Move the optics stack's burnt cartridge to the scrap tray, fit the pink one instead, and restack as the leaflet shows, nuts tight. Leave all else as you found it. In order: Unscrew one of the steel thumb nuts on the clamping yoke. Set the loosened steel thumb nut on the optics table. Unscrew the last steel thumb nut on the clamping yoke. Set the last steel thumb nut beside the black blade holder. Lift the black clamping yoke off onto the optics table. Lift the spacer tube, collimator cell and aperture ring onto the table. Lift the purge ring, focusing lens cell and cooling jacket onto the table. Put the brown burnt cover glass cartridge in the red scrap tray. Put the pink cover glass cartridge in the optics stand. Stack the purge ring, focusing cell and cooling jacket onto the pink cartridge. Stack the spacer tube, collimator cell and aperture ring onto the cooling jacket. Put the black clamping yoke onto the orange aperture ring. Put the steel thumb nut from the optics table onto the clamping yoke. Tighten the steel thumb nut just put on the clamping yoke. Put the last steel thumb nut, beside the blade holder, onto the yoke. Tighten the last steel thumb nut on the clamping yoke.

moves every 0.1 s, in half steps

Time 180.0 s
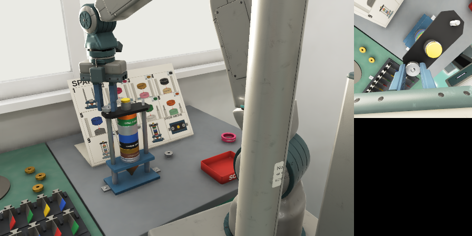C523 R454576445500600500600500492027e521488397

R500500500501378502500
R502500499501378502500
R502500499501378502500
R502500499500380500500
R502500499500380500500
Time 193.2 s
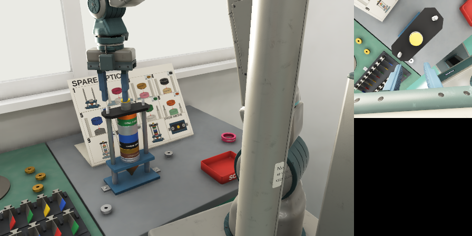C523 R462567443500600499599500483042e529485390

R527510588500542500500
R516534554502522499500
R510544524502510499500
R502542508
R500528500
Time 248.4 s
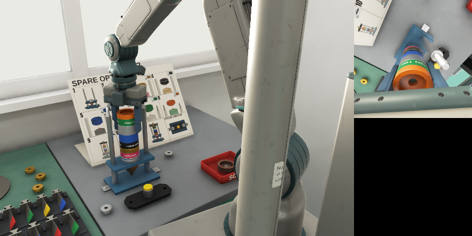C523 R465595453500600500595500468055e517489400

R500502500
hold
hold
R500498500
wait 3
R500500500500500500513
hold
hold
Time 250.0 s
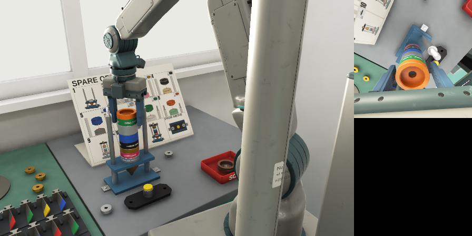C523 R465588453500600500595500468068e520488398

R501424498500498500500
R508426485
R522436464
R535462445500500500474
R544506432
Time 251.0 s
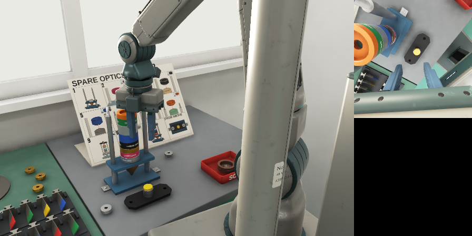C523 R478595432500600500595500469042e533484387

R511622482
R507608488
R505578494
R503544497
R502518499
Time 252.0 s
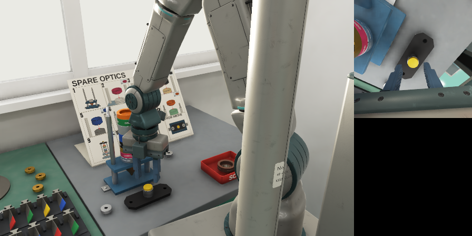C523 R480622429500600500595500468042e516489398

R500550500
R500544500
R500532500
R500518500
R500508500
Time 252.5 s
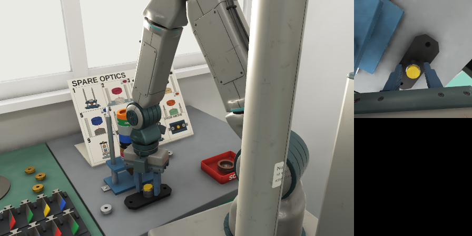C523 R480632429500600500595500468042e508494404

R500502500
hold
R500500500500500500460
R500500500500500500460
R500500500500500500470
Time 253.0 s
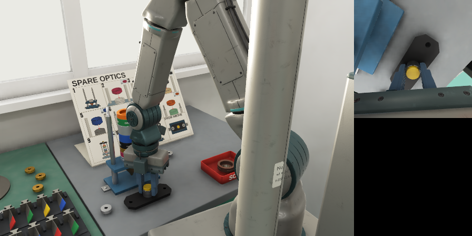C523 R480632429500600500595500468027e508494404

hold
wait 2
R500486500
R500466500
R501438502
R499412504
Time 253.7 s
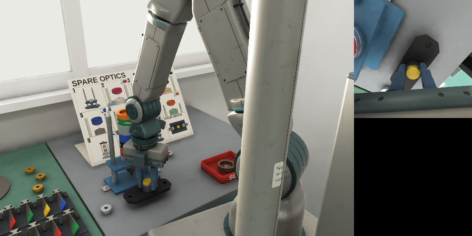C523 R479625429500600500595500468027e513491400

R495392510
R490382514
R487378519
R487378521
R487378521
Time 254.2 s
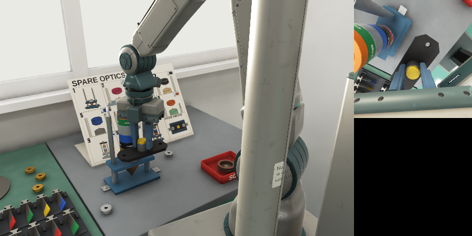C523 R477595433500600500595500468027e532484388

R486382523
R480392531
R473408542
R462438560
R455470572
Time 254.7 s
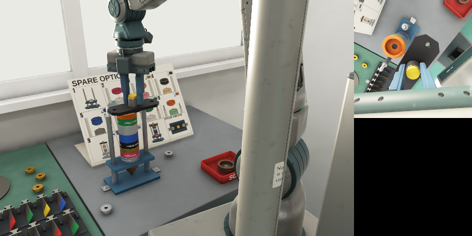C523 R471569443500600500595500468027e534484387

R461490562
R473498542
R489498520
hold
hold
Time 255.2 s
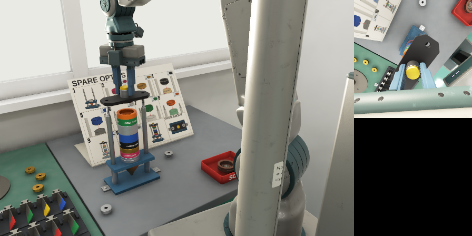C523 R465568453500600500595500468027e526486394

hold
hold
hold
R500502500
R500504500
R500506500
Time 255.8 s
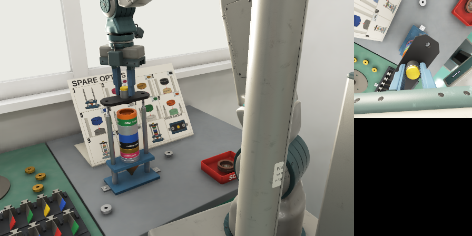C523 R465568453500600500595500468027e526486394

R499508498
R499510498
R500510500
R501510502
R500510500
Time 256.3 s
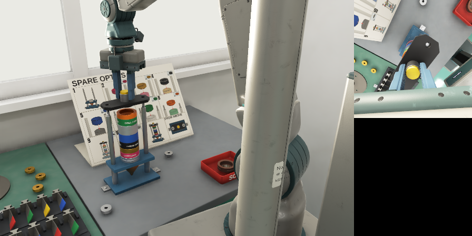C523 R465571453500600500595500468027e525486394

R500510500
R500508500
R500510500
R500510500
R500510500
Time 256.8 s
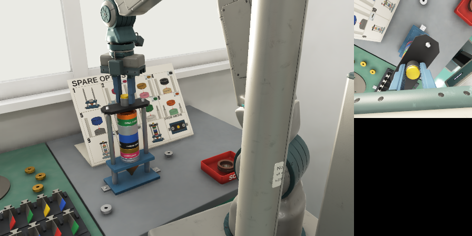C523 R465574453500600500595500468027e524487395

R502508499
R502508499
R500508500
R500508500
R500506500
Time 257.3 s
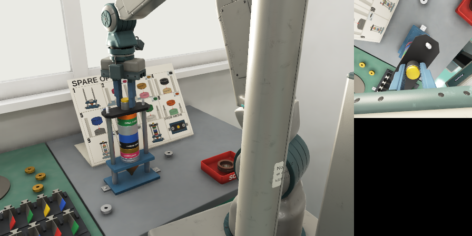C523 R465577453500600500595500468027e524487395

hold
hold
R500498500
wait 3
R500500500500500500515
hold
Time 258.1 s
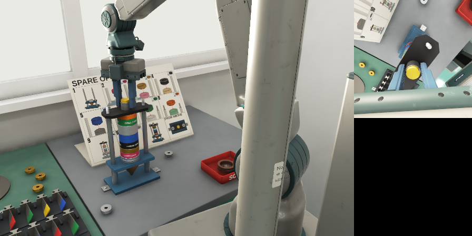C523 R465577453500600500595500468042e524487395

hold
hold
R500494500
R502482499
R503464503500498500500
R508448512
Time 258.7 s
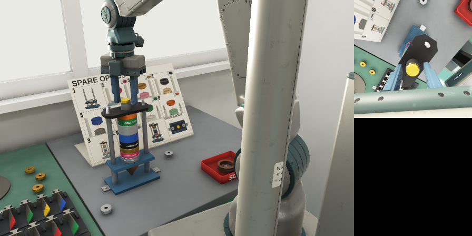C523 R465573453500600500595500468042e525486395

R521448527500494500500
R539470553500488500500
R554502573498480501500
R561542582498474501500
R558572579500468500500
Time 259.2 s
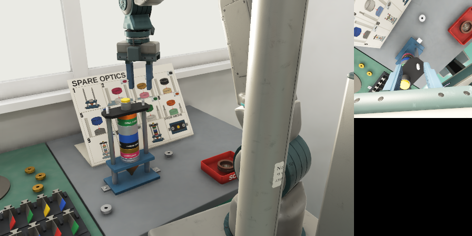C523 R476570467500600499598500482042e526487399

R555590571502462499500
R549600564502458499500
R543606558502456501500
R537610551500456500500
R531616541500460500500
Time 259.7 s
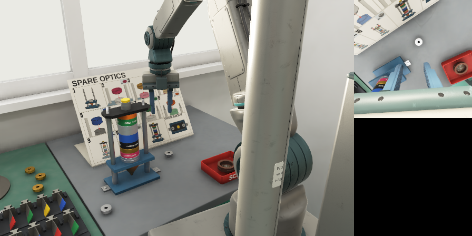C523 R489596484500600499598500519042e521494415

R524620530502466499500
R516618518502472501500
R507602510502478501500
R504574505500486500500
R501544502500492500500
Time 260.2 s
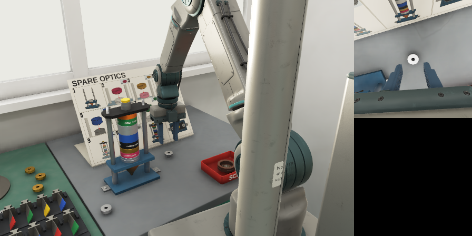C523 R492624489500600500591500542042e516504431

R500518500
hold
hold
R500500500
hold
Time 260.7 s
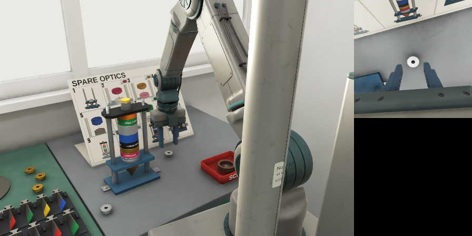C523 R492626489500600500590500543042e516505432

R500514500
R500532500
R500542500
R500542500
R500530500
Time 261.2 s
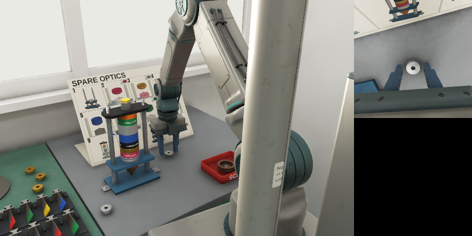C523 R492635489500600500590500543042e514509436

R500516500
hold
hold
R500500500500500500460
R500500500500500500460
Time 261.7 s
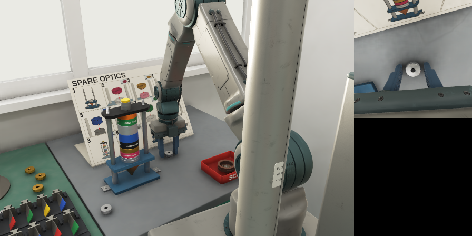C523 R492636489500600500590500543029e514510437

R500500500500500500460
R500500500500500500490
R500500500500500500490
R500500500500500500490
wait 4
R500482500
R500462500500496500500
R502436499502478499500
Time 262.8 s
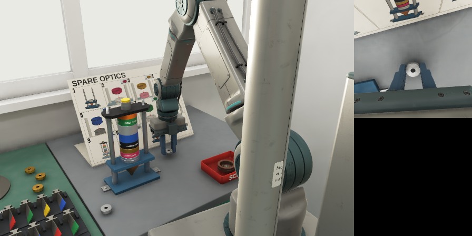C523 R492632489500600500590500544027e515508435

R500420500500456500500
R500410500500426500500
R500410500500400500500
R500408500500386500500
R500408500500382500500
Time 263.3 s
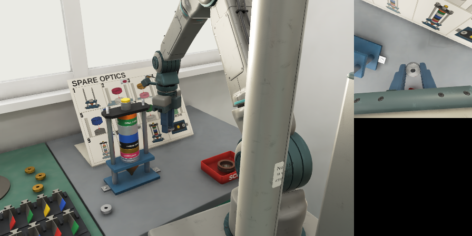C523 R492610489500600500538500592027e526498427

R497410497500382500500
R496410493500380500500
R492412488500380500500
R490414480501380502500
R482420468500380500500
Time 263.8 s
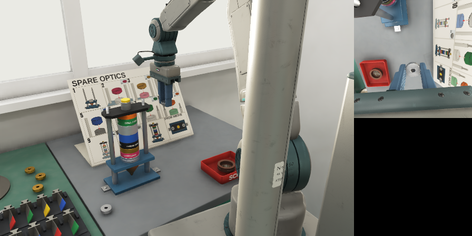C523 R491586486500600500436500576027e535492418

R476428455500380500500
R466442444500380500500
R463456434501382502500
R459470427500386500500
R460482424500396500500
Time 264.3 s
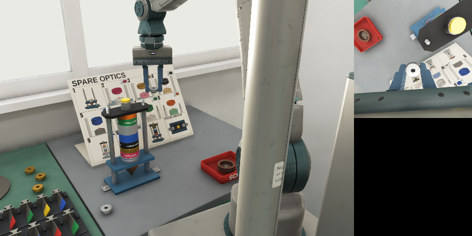C523 R482572471500600500402500479027e537488407

R464490438500422500500
R473496454500452500500
R486500475498476501500
hold
hold
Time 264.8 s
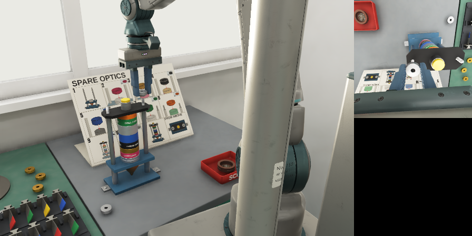C523 R476571460500600500419500441027e537486403

hold
hold
R500502500
R500504500
R500508500
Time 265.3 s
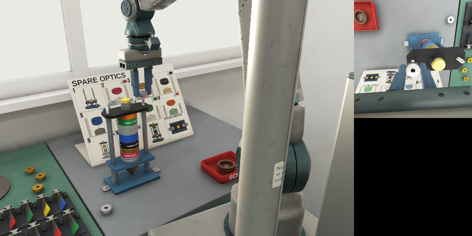C523 R476571461500600500419500441027e537486403

R502510499
R502510499
R500510500
R500510500
R501512502
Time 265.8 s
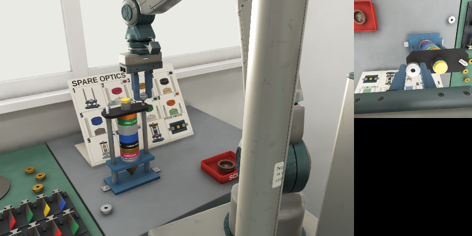C523 R476574460500600500419500441027e537487404

R501512502
R501512502
R501510502
R499506502
R499504502
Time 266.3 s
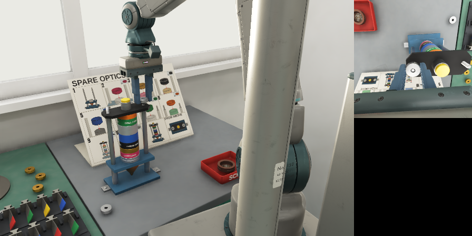C523 R476576460500600500419500441027e537487405

hold
hold
R501504502502540499500
R501504502502582499500
R501504502500608500500
R501504502500618500500
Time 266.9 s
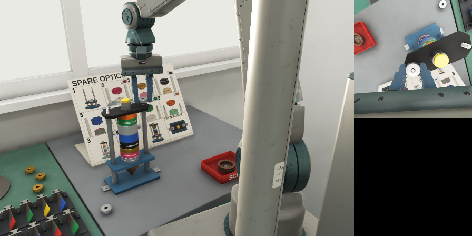C523 R476576460500600500401500486027e536487403

R501504502500622500500
R501504502500624500500
R502504501500624500500
R502504501498624501500
R502504501498624501500
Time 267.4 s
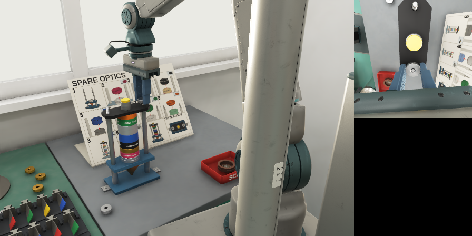C523 R476576460500600500443499582027e534486402

R502504501498624499500
R502504501499622498500
R502504501499622498500
R504504499498624501500
R504504499498624501500
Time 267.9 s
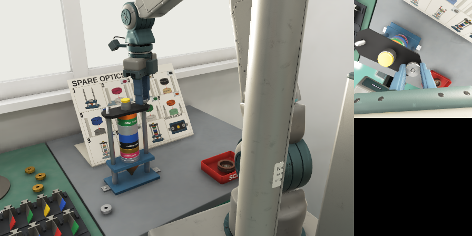C523 R476576461499600501549499587027e532486400

R504504499498624499500
R502504499498624499500
R502504499498622501500
R502504499498622501500
R502504499498624501500
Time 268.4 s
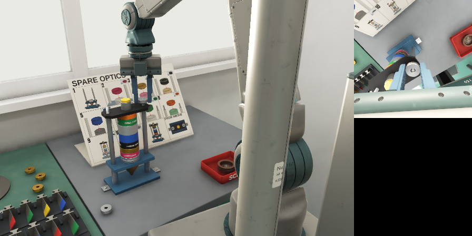C523 R476576461500600501600500495027e531486399

R502504499498624501500
R502504499498624501500
R502504499498624501500
R500504500500622500500
R500504500500622500500
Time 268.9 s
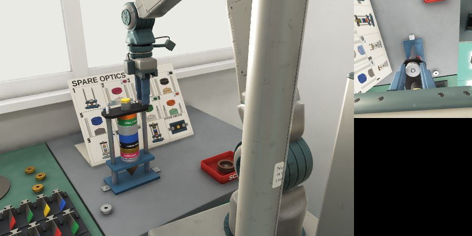C523 R476576461500600500540500408027e530486398

R500504500500624500500
R500504500500622500500
R500504500500614500500
R500504500500600500500
R500504500500562500500
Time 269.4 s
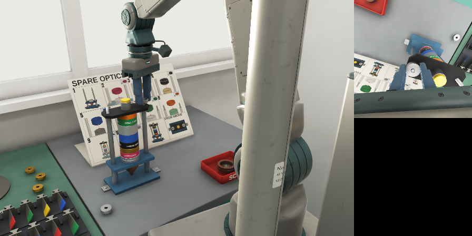C523 R476576460500600500441500419027e529486397

R500504500500524500500
hold
hold
R500500500
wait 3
R500500500500500500512
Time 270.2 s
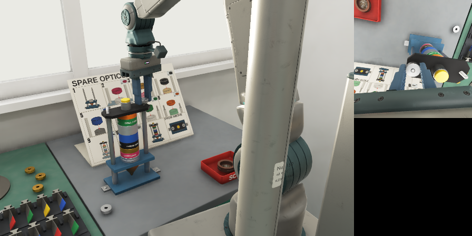C523 R476576460500600500433501426027e529486397

hold
hold
hold
R500500500500498500500
R500500500500468500500
R501500502500428500500
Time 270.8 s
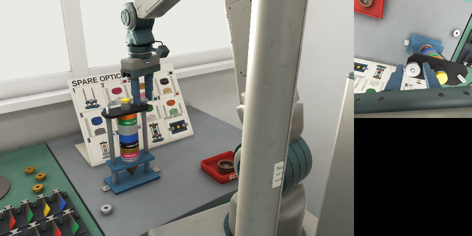C523 R476576460500600501446501416039e529486397

R502500501500398500500
R500500500500386500500
R500500500500380500500
R500500500500378500500
R502500499500378500500
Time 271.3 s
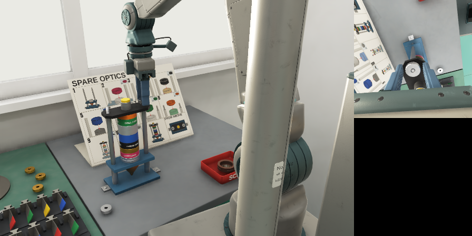C523 R476576460500600500547500412039e530486398

R500500500500378500500
R500500500500378500500
R500500500500378500500
R500500500500378500500
R500500500500380500500
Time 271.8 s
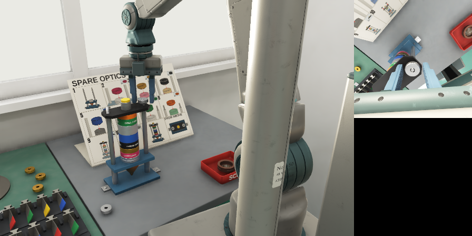C523 R476576460500600500600500503039e531486399

R500500500500380500500
R500500500500378500500
R500500500500378500500
R500500500500378500500
R500500500500378500500
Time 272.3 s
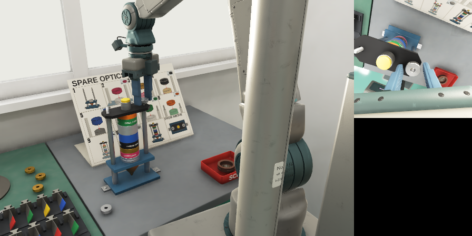C523 R476576460500600500541500591039e532486400

R500500500502378499500
R500500500502378501500
R500500500500378500500
R502500499500380500500
R501500502500380500500
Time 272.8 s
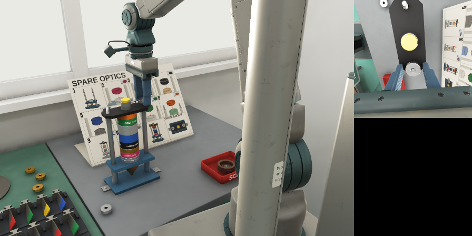C523 R476577460500600500437500578039e533486401

R500498500500386500500
R500500500500396500461
R500500500501432502500
R502500499501472502500
hold
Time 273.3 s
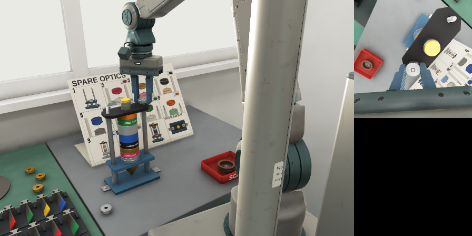C523 R476577461500600500403500526027e534486402

R502500499500502500500
R502500499500534500500
R502500499500574500500
R502500499500602500500
R502500499500614500500
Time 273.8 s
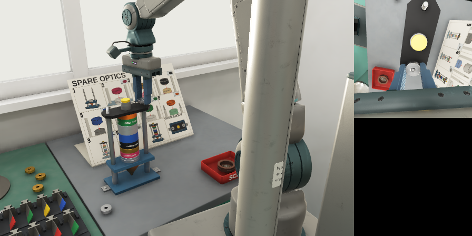C523 R476577461500600500432500573027e533486401

R502500499500620500500
R500500500500622500500
R500500500498622501500
R500500500498622501500
R500500500498622501500
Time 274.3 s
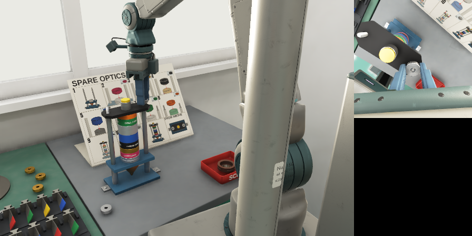C523 R476577460500600501535499594027e532486400

R500500500498622501500
R500500500498622501500
R500500500498622501500
R500500500498622501500
R502500501498622501500
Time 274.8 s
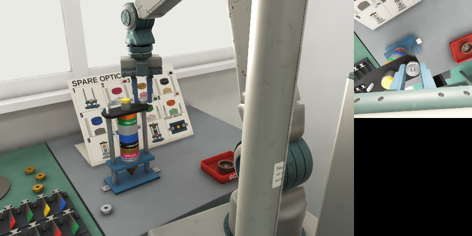C523 R476577460500600500600500510027e530486399

R502500501498622501500
R502500501500622500500
R502500501500622500500
R502500501500622500500
R502500501500622500500
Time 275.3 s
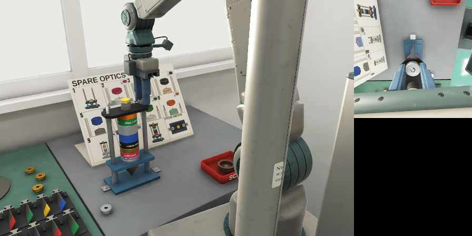C523 R476577460500600500553500415027e529486398

R502500501500622500500
R502500501500622500500
R502500499500620500500
R502500499500614500500
R504500499498604501500
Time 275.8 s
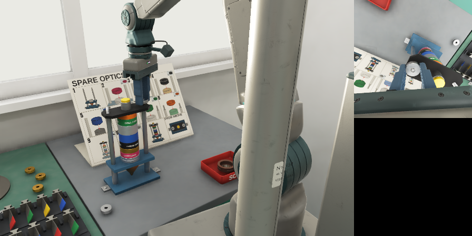C523 R476577461500600501450500413027e528486397

R504500499498568501500
R504500499500528500500
hold
hold
R502500499500500500500
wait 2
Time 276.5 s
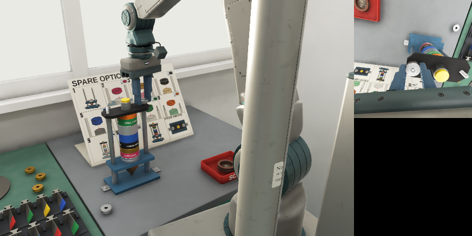C523 R476577461500600501432500426027e528486397

hold
R500500500500500500500
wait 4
R500500500500500500512
hold
hold
hold
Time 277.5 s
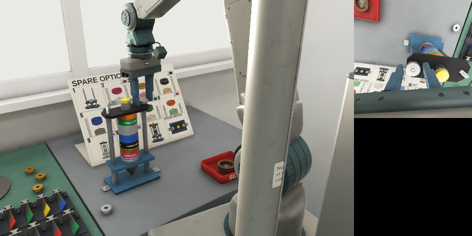C523 R476577461500600501432500426039e528486397

R502500499500480500500
R502500499499442498500
R502500499499408498500
R502500499500388500500
R502500499500382500500
